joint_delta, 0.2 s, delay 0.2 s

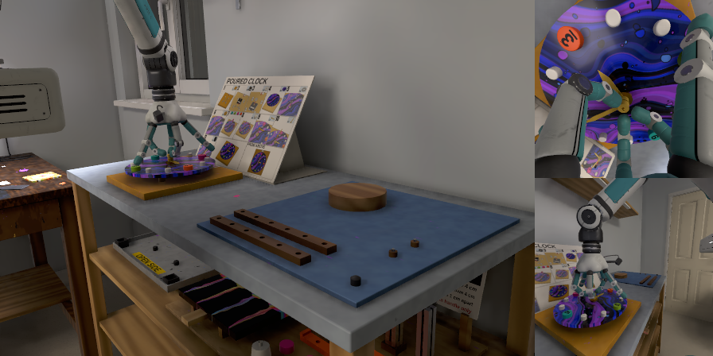R joints -40 53 83 0 44 -50, 534 393 71, 0 0 -100, 0 100 0, 20, tips 0 -18 132, 105 -34 136, 11 15 132, -11 15 132, -109 -35 133. Torso joints 803. Base. Camera 19 -708 295, 59 77 -24, 79 -61 -4

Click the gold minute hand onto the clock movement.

R500491504500506500501t500500500i505499496m500500500r500500500l497500497
